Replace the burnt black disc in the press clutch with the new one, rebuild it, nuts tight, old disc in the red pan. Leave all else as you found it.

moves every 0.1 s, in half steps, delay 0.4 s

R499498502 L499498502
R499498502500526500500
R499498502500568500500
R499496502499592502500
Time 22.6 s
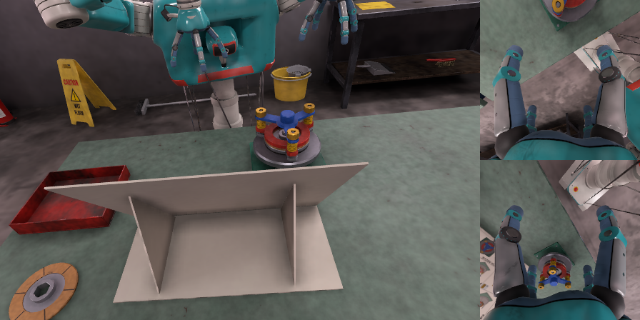C540 R465556433500600499597500526126t500427623i572500623m500572623r428500623e394513418 L552545430500600499403500474126t500573623i573500623m500427623r427500623e595503486

R501496503499598502500
R501498503500600500500
R499498502500602500500e496474511
R499496502500600500500 L499496502
R499496502500600500500
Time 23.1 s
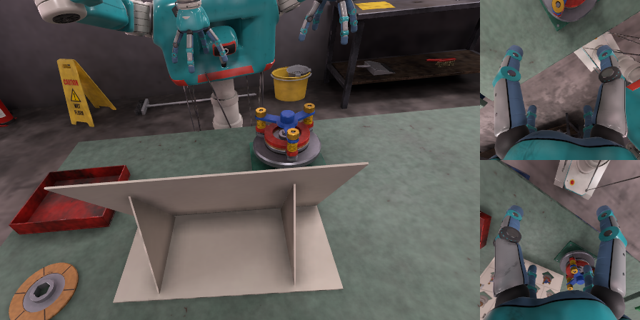C540 R465556433500600499597500475126t500427623i572500623m500572623r428500623e394511419 L552545430500600500403500474126t500573623i573500623m500427623r427500623e595503486

R499498502500600500500
R499498502500600500500e499474513
R501498503500600500500
R501496503500600500500
R499496502500600500500
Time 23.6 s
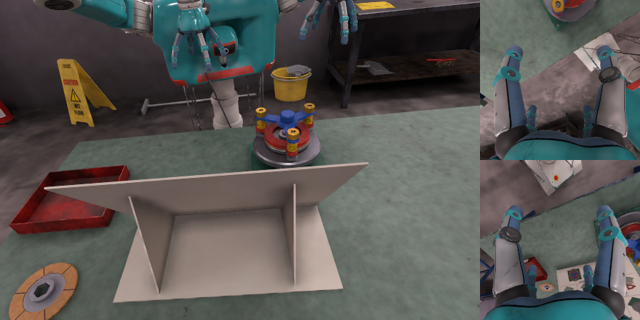C540 R465556433499600500536500407126t500427623i572500623m500572623r428500623e393504422 L552545430500600500403500474126t500573623i573500623m500427623r427500623e595503486

R499496502500600500500
R499498502499574502500e500478512
R499498502500532500500
hold
R499498502500500500500
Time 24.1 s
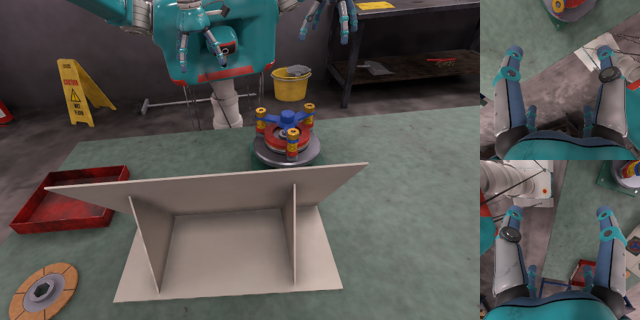C540 R465555433500600500445500416126t500427623i572500623m500572623r428500623e393498425 L552545430500600500403500474126t500573623i573500623m500427623r427500623e595503486

hold
hold
hold
R499496502
R501494503
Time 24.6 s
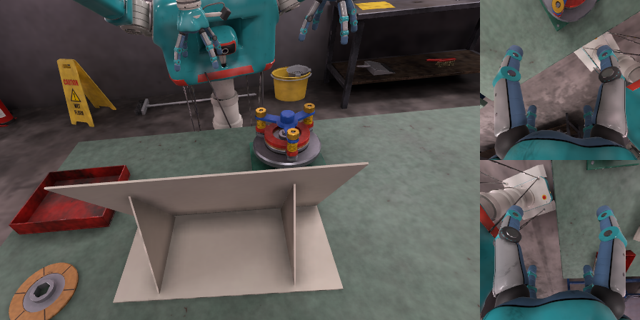C540 R465556433500600500427500432126t500427623i572500623m500572623r428500623e392495427 L552545430500600500403500474126t500573623i573500623m500427623r427500623e595503486

hold
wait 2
R499498502 B504500501
B514500503
B528500507
B540501512
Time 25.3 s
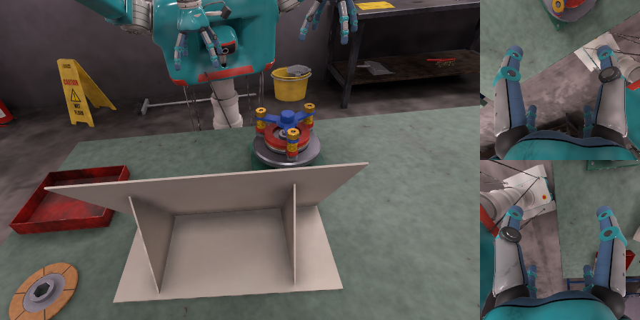C540 R465555433500600500427500432126t500427623i572500623m500572623r428500623e393495427 L552545430500600500403500474126t500573623i573500623m500427623r427500623e595503486

B549501515
R500498500 B556501515
B560502514
B560502513
B555503508
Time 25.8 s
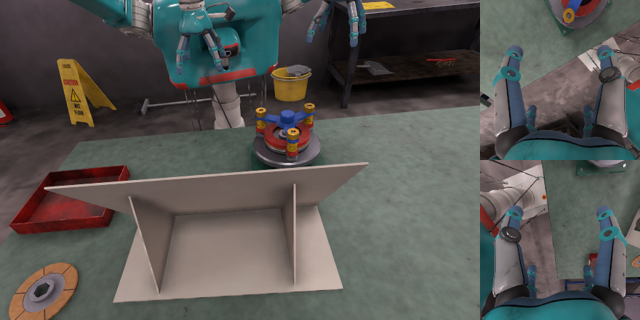C540 R469555422500600500428500431126t500427623i572500623m500572623r428500623e397495414 L556545420500600499404500472126t500573623i573500623m500427623r427500623e599503477

B547503505
B536503500
B523504495
B510504490
hold
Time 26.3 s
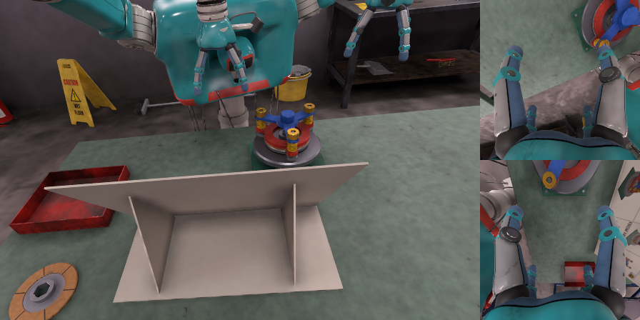C540 R484555391500600501433500426126t500427623i572500623m500572623r428500623e413495380 L571545396500600500406500466126t500573623i573500623m500427623r427500623e609503456

hold
hold
hold
hold
hold
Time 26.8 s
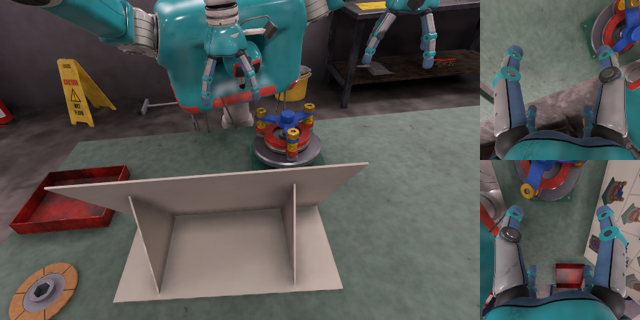C540 R488555382500600500433500426126t500427623i572500623m500572623r428500623e417495370 L575545387500600500406500466126t500573623i573500623m500427623r427500623e613503446

hold
hold
R496498500 L496500502500506500500t500499500i499500500m500501500r501500500 B500500500
R472500492 L477512512500534500500t500491500i491500500m500509500r509500500
R444504485 L457524521500566500500t500488500i488500500m500512500r512500500
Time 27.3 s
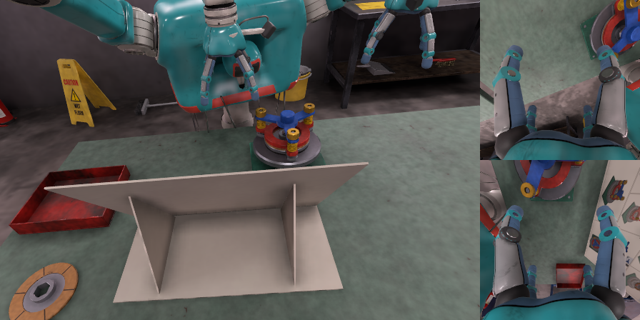C540 R488555382500600500433500426126t500427623i572500623m500572623r428500623e416495370 L575545386500600500406500466126t500573623i573500623m500427623r427500623e613503446

R421506476 L449530523500588500500t500489500i489500500m500511500r511500500
R409508473 L452530522500598500500t500492500i489500500m500511500r511500500
R405508471 L456528523500602500500t500494500i489500500m500511500r511500500e499520483
R404510470 L457524521501604503500t500495500i489500500m500511500r511500500e496516484
R401510471 L459522518501606503500t500495500i489500500m500511500r511500500e495518481
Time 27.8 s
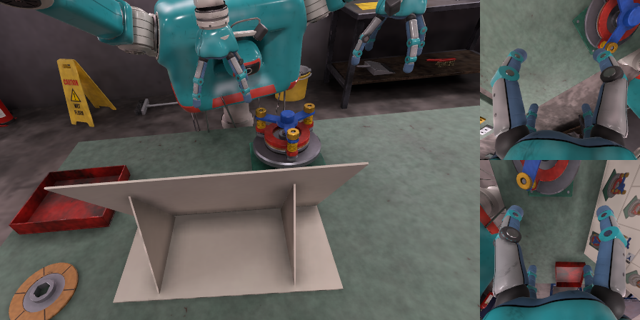C540 R482556381500600500433500426126t500427623i572500623m500572623r428500623e410496370 L570548389500600500400500491117t500565624i565500624m500435624r435500624e613505445

R403508472 L461524519500606500500t500494500i489500500m500511500r511500500
R405508471 L461524519500604500500t500492500i489500500m500511500r511500500
R408508471 L461524519500604500500t500491500i488500500m500512500r512500500
R421508476 L462522517500604500500t500491500i488500500m500512500r512500500e488524474
R440506483 L460524520502604501500t500492500i488500500m500512500r512500500e488520477
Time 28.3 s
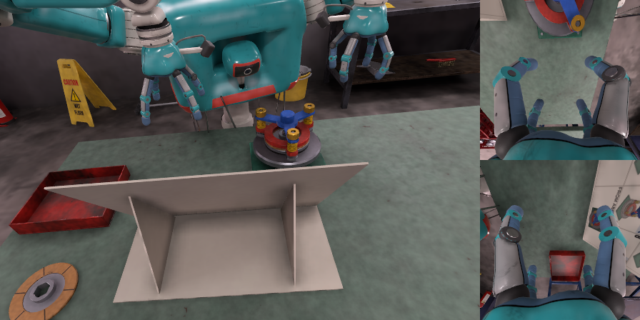C540 R456559372500600500433500426126t500427623i572500623m500572623r428500623e383503378 L558556394499600500436500577090t500554624i549500623m500451623r451500623e612510440

R468500490 L457528521502604501500t500489500i494500500m500506500r506500500
R490498497 L455532520499602502500t500488500i495500500m500505500r505500500
L458538519499592502500i498500499m500502499r502500499
L466538517500576500500t500491497i484500495m500516495r516500495
L479524511500544500500t500496500i498500500m500501500r501500500
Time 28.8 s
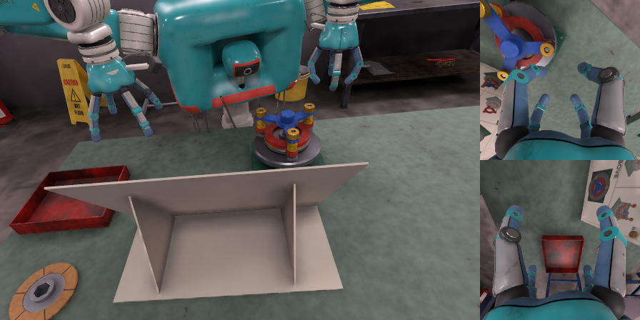C540 R433562365500600500433500426126t500427623i572500623m500572623r428500623e365509391 L547563399500600500529500596061t500542624i533500624m500467624r467500624e609517433

L492506505500516500500t500492498i490500497m500510497r510500497
Lt500500501i506500502m500494502r494500502
hold
hold
hold
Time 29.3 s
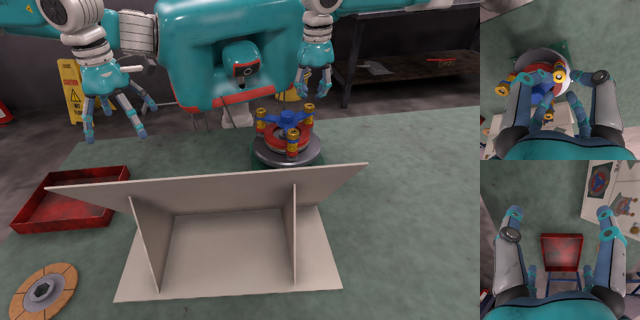C540 R432562365500600500433500426126t500427623i572500623m500572623r428500623e365509392 L538573403500600500586500550036t500527622i521500621m500479621r479500621e605525426

hold
L501496503
hold
L499496502
hold
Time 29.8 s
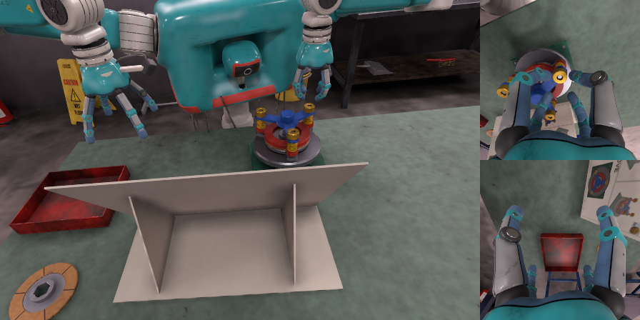C540 R432562365500600500433500426126t500427623i572500623m500572623r428500623e365509392 L538573403500600500587500549041t500527623i527500623m500473623r473500623e605525426

hold
L498520496t500495500i495500500m500505500r505500500
L496540491e497518493
L497542493t500495500i495500500m500505500r505500500
L498532499t500495500i495500500m500505500r505500500
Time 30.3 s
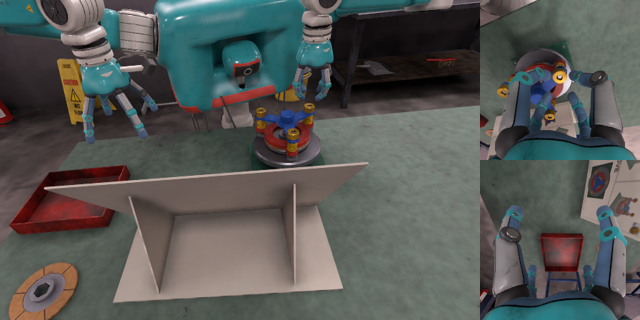C540 R432562365500600500433500426126t500427623i572500623m500572623r428500623e365509392 L538572403500600500587500549041t500527623i527500623m500473623r473500623e605525426

L499516502t500495500i495500500m500505500r505500500
L499504502t500501500i499500500m500505500r505500500
Lt500501500m500506500r506500500
Lm500506500r506500500
Lm500506500r506500500
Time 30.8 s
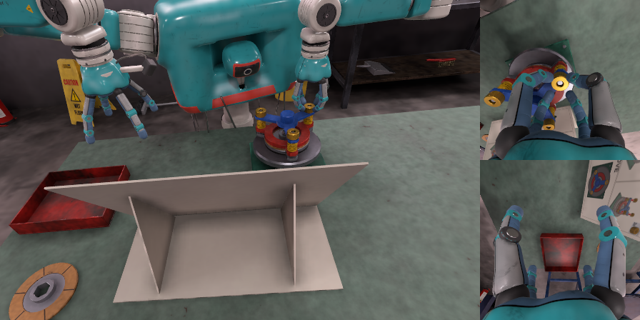C540 R432562365500600500433500426126t500427623i572500623m500572623r428500623e365509392 L537581401500600500587500549030t500522623i522500623m500478623r478500623e605529425

Lt500493497i490500496m500509496r509500496
Lt500481490i473500485m500524484r524500484
Lt500472483i462500473m500535470r536500470
Lt500471480i460500468m500537466r537500466
Lm500536468r536500468
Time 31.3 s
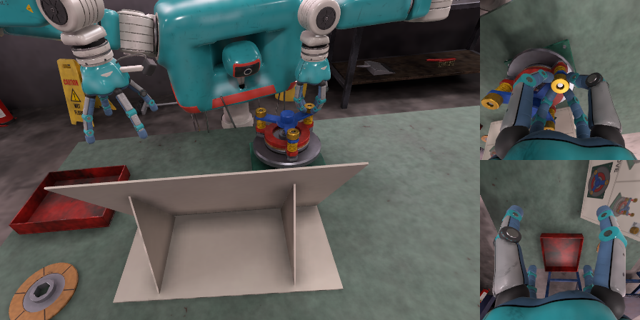C540 R432562365500600500433500426126t500427623i572500623m500572623r428500623e365509392 L537582401500600500587500549025t500522624i522500624m500484624r484500624e605530425

Lt500471481m500535469r535500469
L500496504499498502500
L500494504499490502500
L500494504500476500500
L500496504501452498500
L500494504500428500500
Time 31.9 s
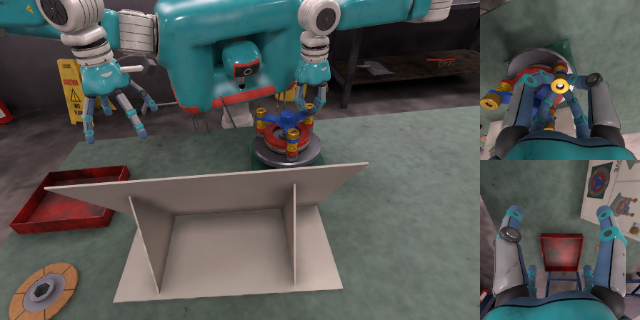C540 R432562365500600500433500426126t500427623i572500623m500572623r428500623e365509392 L537582401500600500587500550020t500520622i520500623m500487622r487500622e605530425

L498494503498406499500
L497494505498392499500
L495494504500386500500
L493496503500386500500e496482500
L492494502500386500500
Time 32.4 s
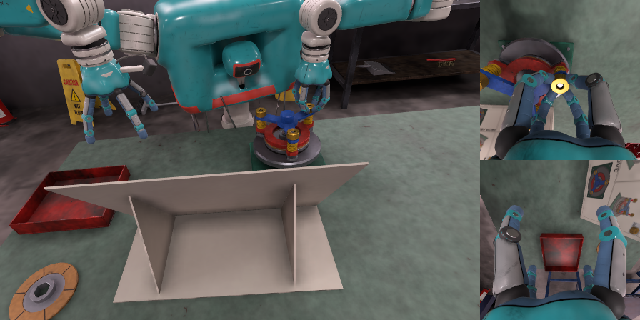C540 R432562365500600500433500426126t500427623i572500623m500572623r428500623e365509392 L538582401500600500558500581020t500520622i520500623m500487622r487500622e605530425

L490494501497386501500
L491494499497386501500i461501470m501535470r536501469
L489494498498386499500
L489494496498386499500i461501470m501535470r536501469
L490496494497386501500i461501470m501535470r536501469e494482499
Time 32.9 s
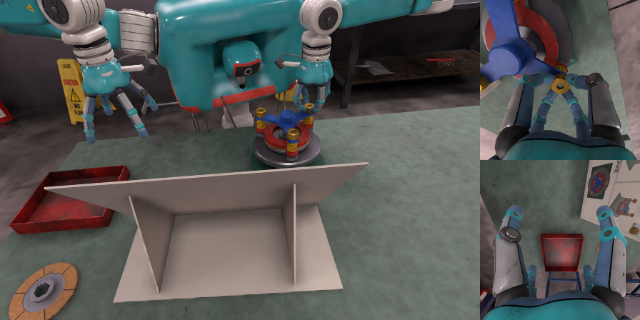C540 R432562365500600500433500426126t500427623i572500623m500572623r428500623e365509392 L538582402501600501459500591020t500520622i519500622m500487622r486500622e605526426

L491496492497384501500i462501469m501535469r536501468
L492494490497384501500i461501469m501535469r536501468
L493494489497386501500i461501469m501535469r536501468
L494496487498386499500i461501469m501535469r536501468
L494496487498384499500i461501469m501536469r536501468
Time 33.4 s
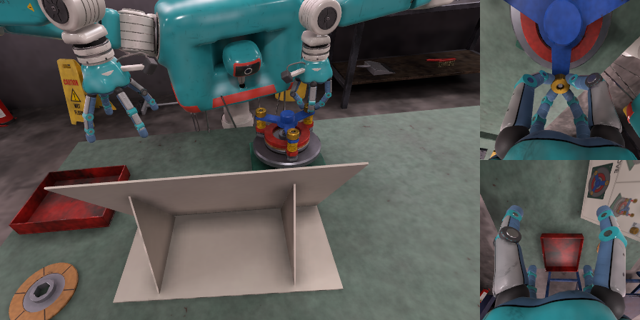C540 R432561365500600500433500426126t500427623i572500623m500572623r428500623e365509392 L538582403501600501400501508020t500520622i519500622m500487622r486500622e605523426

L497494486497384498500i461502470m501536469r536501469e493478500
L499494486497386498500i461502470m501536469r536502469e496478502
L501496487498386499500i461502470m502536469r536502469e496482502
L503496488498384499500i461502470m502536469r536502469
L504496489498384499500i461502470m502536469r536502469
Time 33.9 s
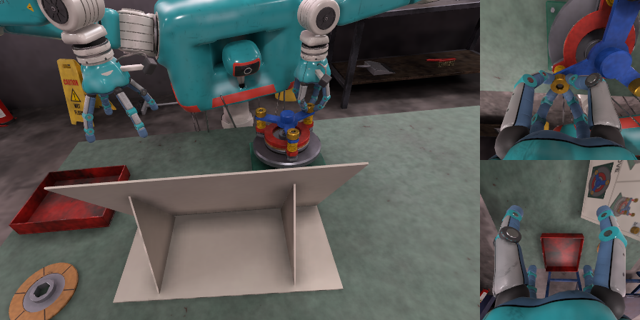C540 R432562365500600500433500426126t500427623i572500623m500572623r428500623e365509392 L537582403500600501444501417020t500520622i519500622m500486622r486500622e604520426

L506496490498386499500i461502470m502536469r536502469
L508496491499386497500i461502469m502536469r535502469
L507496492499384497500i461502469m502536469r535502469
L508496495499388497500i461502469m502536469r536502469e496476507
L509496496498406499500i461502469m502535469r535502469
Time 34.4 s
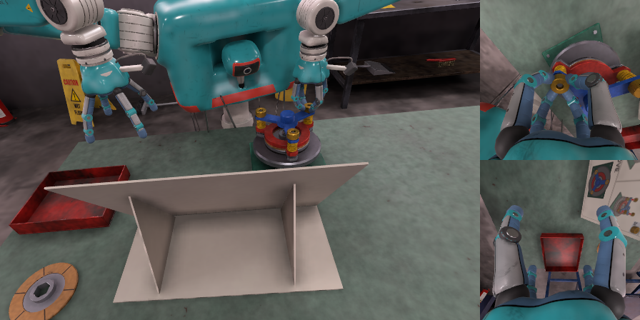C540 R432562365500600500433500426126t500427623i572500623m500572623r428500623e365509392 L536582403499600501546501411020t500520622i520500623m500487622r487500622e603515427

L508496498498428499500i461502469m502535469r535502469
L507496500500460500500i461502469m502535469r535502469
L506496501501486498500i461502469m502535469r535502469
Li461502469m502535469r535502469
Li461502469m502535470r535502470
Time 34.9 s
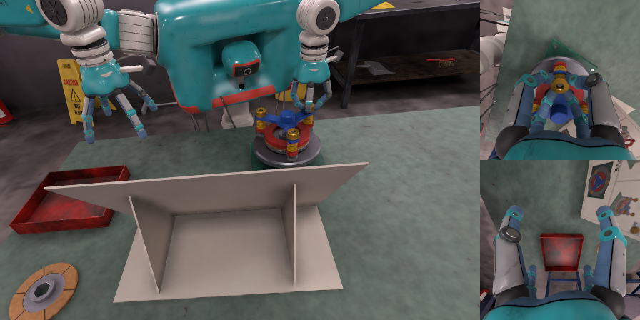C540 R432562365500600500433500426126t500427623i572500623m500572623r428500623e365509392 L536582402499600500599501486020t500520622i520500623m500487622r487500622e601511427

L501498503500500500500i461502469m502535470r535502470
Li461502469m502535470r535502470
Li461502469m502535470r535502470
Li461502469m502535470r535502470
L499498502i461502469m502535470r535502470
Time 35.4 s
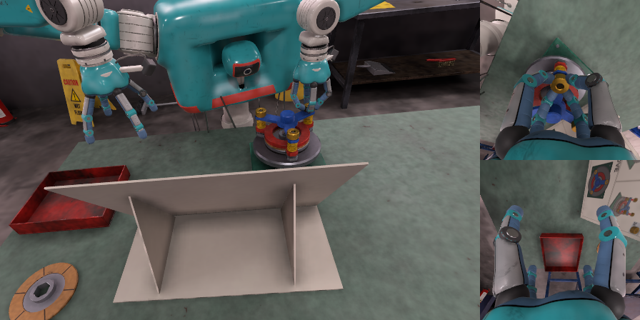C540 R432562365500600500433500426126t500427623i572500623m500572623r428500623e365509392 L536582402500600501600500497020t500520622i520500623m500487622r487500622e601510427

Li461502469m502535470r535502470
Li461502469m503535470r535502470
Li461502469m503535470r535502470
Lt501473482i462502471m502533472r533502472
L502496501500504500500t500486493i479501489m502518489r518501489
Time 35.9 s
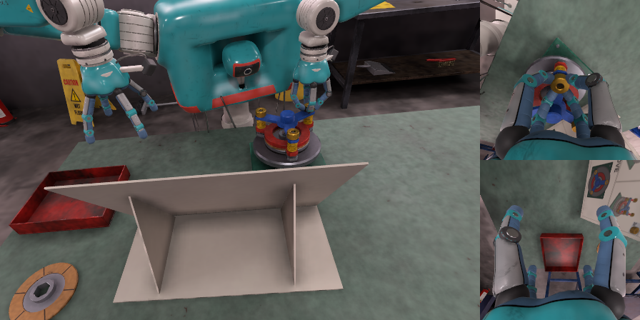C540 R432562365500600500433500426126t500427623i572500623m500572623r428500623e365509392 L536582402500600501600500497020t500520622i520500622m500487622r487500622e601510427

L504496500500510500500t500501500i499500500m500501500r501500500
L506496501497524501500t500502500i501500500m500499500r499500500
L506496501497542501500t500503500i502500500m500498500r498500500
L504498500500568500500t500503500i503500499m500498499r497500499
L503498502500594500500m500499499r497500499
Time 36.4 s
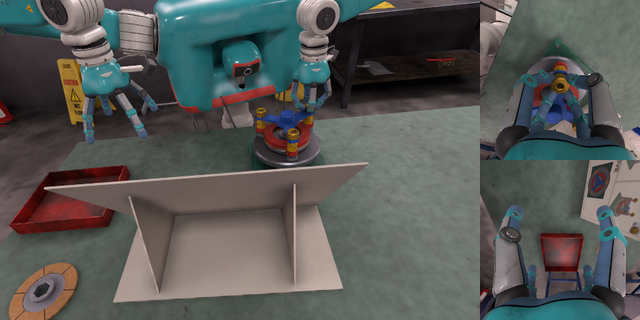C540 R432562365500600500433500426126t500427623i572500623m500572623r428500623e365509392 L536582402500600501600500495021t500520622i520500623m500486622r486500622e601510427

L501498503500610500500t500499500
L500498504500614500500t500499500m500501498
L500500504500614500500m500502498e502514497
L501500503500616500500m500502498
L499498502500616500500i499500500m500503499
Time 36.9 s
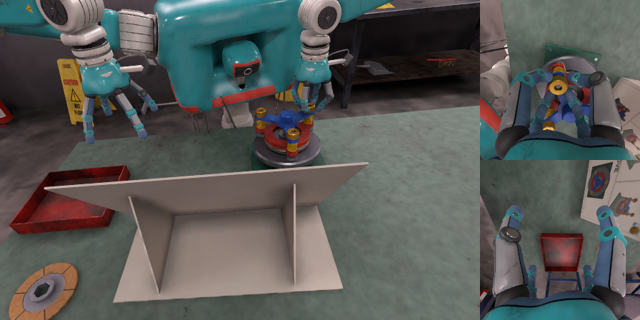C540 R432562365500600500433500426126t500427623i572500623m500572623r428500623e365509392 L537581402500600500579500438031t500524622i524500623m500480623r482500622e602513427

L499498502499614502500
L500498500499614502500e503512499
L500498500500614500500m500504499
L500496500500614500500
L500496500502616501500r501500500
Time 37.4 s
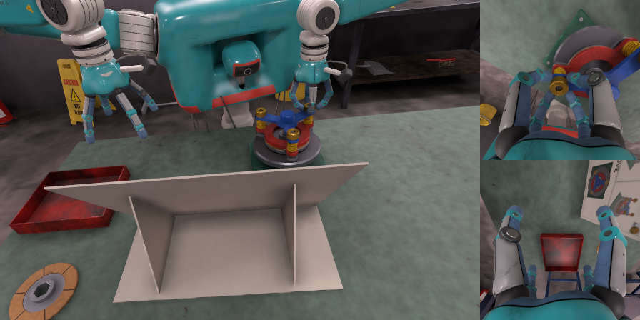C540 R432562365500600500433500426126t500427623i572500623m500572623r428500623e365509392 L537582402500600500482500402030t500523622i525500622m500480622r481500622e603517426

L500498500502614501500m500505499
L498498499499614502500e503510499
L498498499499616502500
L497498501499614502500
L497498501500614500500m500505498r502500499
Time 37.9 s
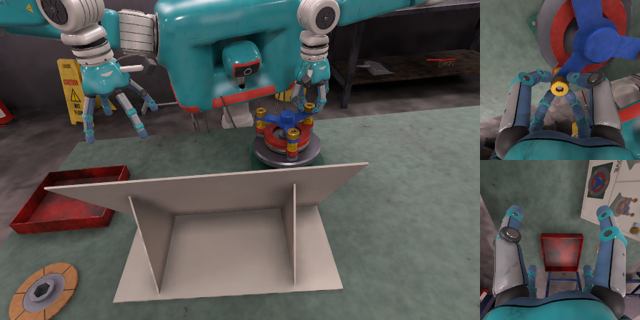C540 R432562365500600500433500426126t500427623i572500623m500572623r428500623e365509392 L537582402500600501405501469029t500523622i524500622m500481622r480500622e604521426

L497498501500616500500r503500499
L497498501502616501500e503508499
L497498501501614503500
L497496501499614502500r504500499
L498496503500614500500
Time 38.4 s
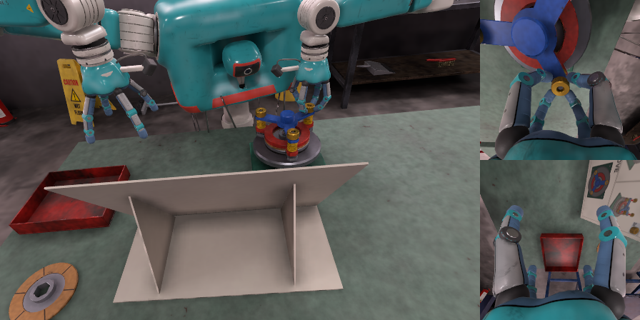C540 R432562365500600500433500426126t500427623i572500623m500572623r428500623e365509392 L537582402501600500428501569028t500523622i524500622m500482623r480500623e605525426

L498498503500616500500
L496498502500616500500m500503499e501508498
L498498503500602500500m500502499
L498498503502580501500r503500499
L498498503502552501500
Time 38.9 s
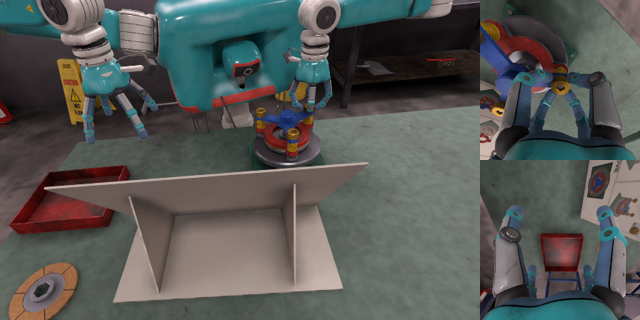C540 R432562365500600500433500426126t500427623i572500623m500572623r428500623e365509392 L537582402500600500527500596027t500523622i524500622m500483622r481500623e605528425

L498498503500522500500m500502499
Lm500501499
hold
Lt500501501i501500501m500499501r501500500
Lt500497501i497500501m500497502r499500501
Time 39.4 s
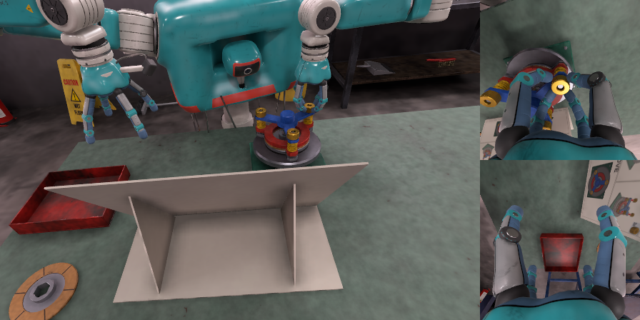C540 R432562365500600500433500426126t500427623i572500623m500572623r428500623e365509392 L537582402500600500585500553027t500523622i524500622m500483622r482500622e605531425

hold
Lt500495500i495500500r499500500
Li494500500m500499500
Lt500499500i495500500
Li495500500
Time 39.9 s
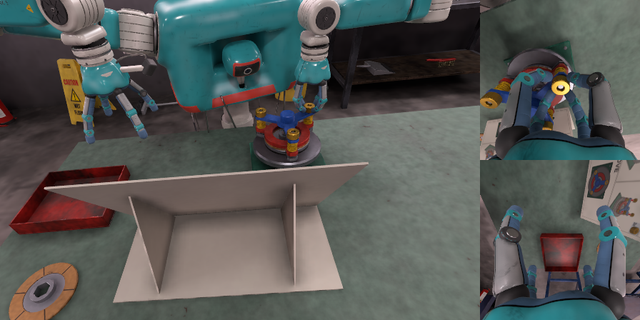C540 R432562365500600500433500426126t500427623i572500623m500572623r428500623e365509392 L537582402500600500585500553028t500522623i523500623m500481623r481500623e605531425

Lt500496498i496500498m500505498r504500498
Lt500491496i491500495m500510496r510500496
Lt500490496i490500495m500511496r511500496
L500496500i490500495
L500496500500480500500
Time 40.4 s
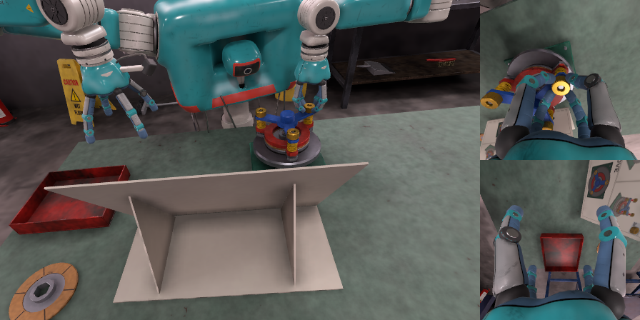C540 R432562365500600500433500426126t500427623i572500623m500572623r428500623e365509392 L537582402500600500585500553028t500521624i518500624m500480623r480500623e605531425

L500496500500448500500
L500496500500418500500
L499496502498398499500e499484502
L499496502498388499500
L499496502500386500500
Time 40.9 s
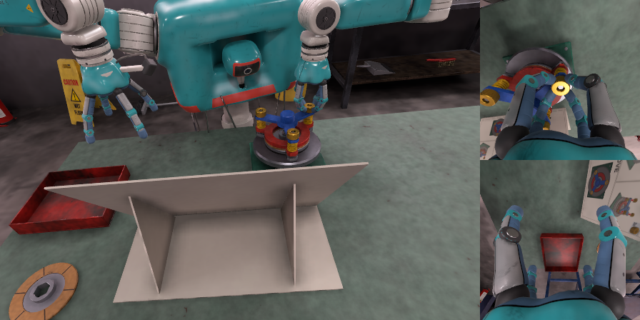C540 R432562365500600500433500426126t500427623i572500623m500572623r428500623e365509392 L537582402500600500578500562023t500519623i518500623m500483622r482500623e605531425

L499496502500386500500
L499496502500386500500
L499496502500386500500e499486502
L497496501500388500500i490500495m500510495r511500495
L497498501500388500500t500491496i488500495m500511495r512500495
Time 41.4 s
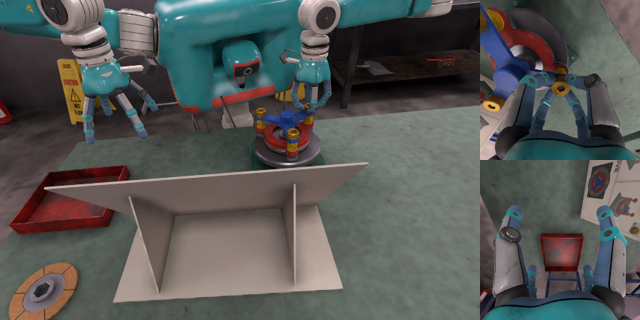C540 R432562365500600500433500426126t500427623i572500623m500572623r428500623e365509392 L537582402500600500491500600023t500519623i518500623m500483622r481500623e605528425

L497496501500386500500t500492496i490500495m500510495r511500495e496482502
L497496501500386500500t500491496i489500495m500511495r512500494
L496496502498386499500t500490496i487500494m500513494r514500494
L497496501498386499500t500490495m500514493r514500493
L497496501500386500500
